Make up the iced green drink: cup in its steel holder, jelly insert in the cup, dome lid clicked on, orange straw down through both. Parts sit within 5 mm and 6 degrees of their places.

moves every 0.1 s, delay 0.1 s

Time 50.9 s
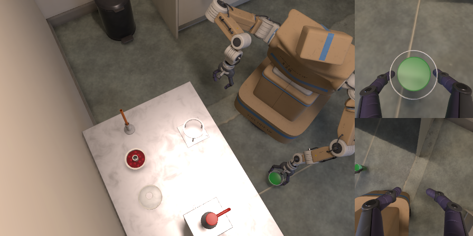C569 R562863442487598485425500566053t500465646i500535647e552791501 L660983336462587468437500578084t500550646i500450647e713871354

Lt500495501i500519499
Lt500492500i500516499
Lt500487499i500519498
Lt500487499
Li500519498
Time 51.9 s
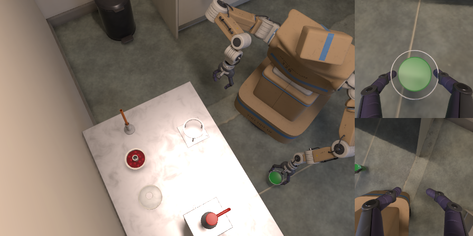C569 R562863442487598485425500566053t500465646i500535647e552791501 L660978336462587468437500578080t500551646i500454647e714869352

R501499501 L494459509
L490454515500501500500
L487451521
L485450524500502500500e496476490
L483449525e491477492
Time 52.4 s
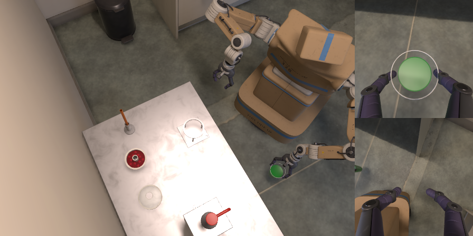C569 R562864442487598485425500566053t500465646i500535647e552791501 L655956344461587469438501578080t500551646i500454647e719855344

L483449525501502500500e486478494
L484450525e480479496
L484450525500502500500e471478498
L483449525e462475501
L484451524500501499500e455471505
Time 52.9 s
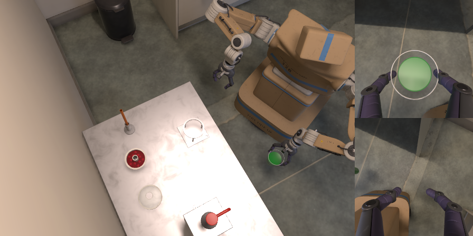C569 R562864442487598485425500566053t500465646i500535647e552791501 L647930357459586471441500581080t500551646i500454647e711843341

L483448525500501499500e451462510
L484450524500501499500e451448516
L484450524499501499500e453436524
L485450524499501499500e462430531
L485448525499501499500e474433534
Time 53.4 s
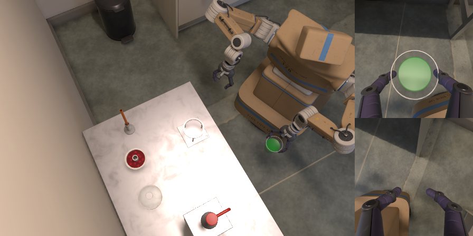C569 R562864442487598485425500566053t500465646i500535647e552791501 L638904370458586472444499583080t500551646i500454647e688819347

L486449525500501499500e487441534
L485450526500501499500e495451530
L484450527500502500500e501461526
L485451525e505468522
L486452523501501500500e507472520
